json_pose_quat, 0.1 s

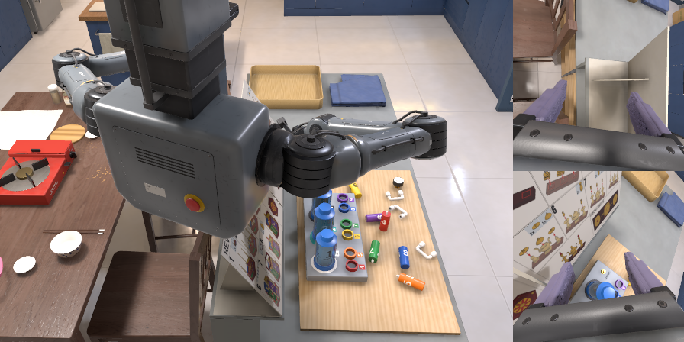R 497 -42 348, 58 37 -73, 81 -38 46, 78. L 609 327 388, 52 -22 -83, 19 -91 36, 94. Base. Camera -638 -470 1304, 68 34 -65, 43 -90 -2
{"right": {"position": [0.497, -0.042, 0.348], "rotation": [0.030, 0.744, 0.557, 0.369], "gripper": 0.078}, "left": {"position": [0.609, 0.327, 0.388], "rotation": [0.152, 0.945, 0.143, 0.253], "gripper": 0.094}, "base": [0.000, 0.000, 0.000]}

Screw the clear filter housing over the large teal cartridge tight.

{"right": {"position": [0.485, -0.065, 0.343], "rotation": [0.030, 0.672, 0.688, 0.274]}, "left": {"position": [0.609, 0.327, 0.389]}}
